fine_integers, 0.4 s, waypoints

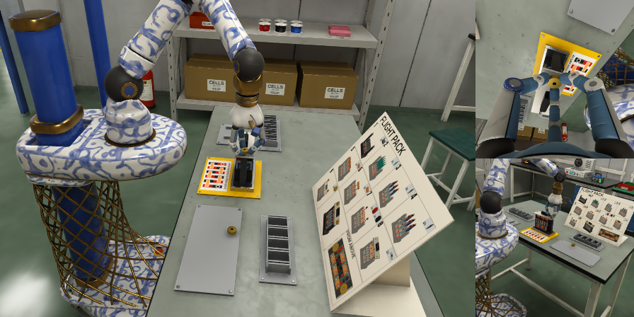R 429 -121 140, 0 10 -99, -98 22 2, 19, tips 0 -18 147, 15 9 146, -16 9 146. Base. Camera 439 -1007 658, -3 85 -53, 100 6 4
42885,-12110,13963,-19219,23976,1187,1926,0,-1783,14658,1466,876,14580,-1577,864,14645,0,0,0

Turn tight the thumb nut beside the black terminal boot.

42849,-12140,14028,-19263,23941,1203,2778,0,-2355,14667,1866,1043,14596,-2017,1102,14569,3,10,-1
